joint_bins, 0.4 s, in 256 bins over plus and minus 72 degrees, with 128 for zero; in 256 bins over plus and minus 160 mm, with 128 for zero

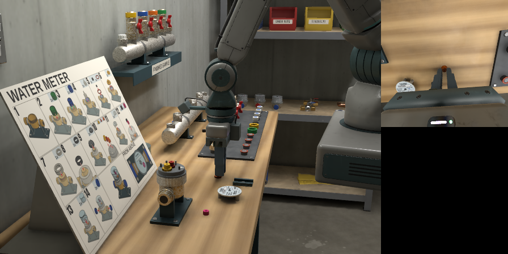R joints -51 34 -15 125 21 23 9, 382 246 15, 0 0 -100, 16 -99 0, 11. Torso joints 508. Camera 54 1193 401, 38 -89 -27, -92 -39 -1

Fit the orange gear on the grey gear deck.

126 123 125 128 125 133 129 20 128
